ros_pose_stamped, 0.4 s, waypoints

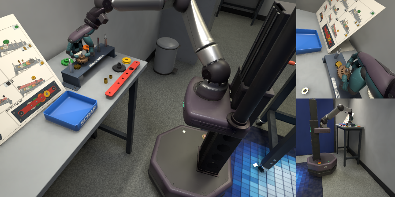R 623 121 902, -10 14 -98, 80 59 0, 12, tips 17 27 106, 18 65 108, 6 45 64, -10 42 57, -22 41 52. Base. Camera 229 742 1357, 11 -72 -68, -96 -25 10
pose: {position: {x: 0.6235, y: 0.1213, z: 0.9020}, orientation: {x: -0.449, y: -0.889, z: -0.041, w: 0.077}}
gripper: {position: 0.0125}
thumb: {thumb_x: 0.0171, thumb_y: 0.0274, thumb_z: 0.1064}
index: {index_x: 0.0178, index_y: 0.0648, index_z: 0.1083}
middle: {middle_x: 0.0064, middle_y: 0.0448, middle_z: 0.0637}
ring: {ring_x: -0.0104, ring_y: 0.0420, ring_z: 0.0572}
little: {little_x: -0.0217, little_y: 0.0410, little_z: 0.0521}
base: {forward: 0.0000, left: 0.0000, turn_left: 0.000}

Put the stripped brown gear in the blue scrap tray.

pose: {position: {x: 0.6182, y: 0.1393, z: 0.9594}, orientation: {x: -0.453, y: -0.887, z: -0.041, w: 0.077}}
gripper: {position: 0.0089}
thumb: {thumb_x: 0.0171, thumb_y: 0.0284, thumb_z: 0.1054}
index: {index_x: 0.0181, index_y: 0.0605, index_z: 0.1064}
middle: {middle_x: 0.0064, middle_y: 0.0443, middle_z: 0.0652}
ring: {ring_x: -0.0104, ring_y: 0.0420, ring_z: 0.0582}
little: {little_x: -0.0211, little_y: 0.0402, little_z: 0.0528}
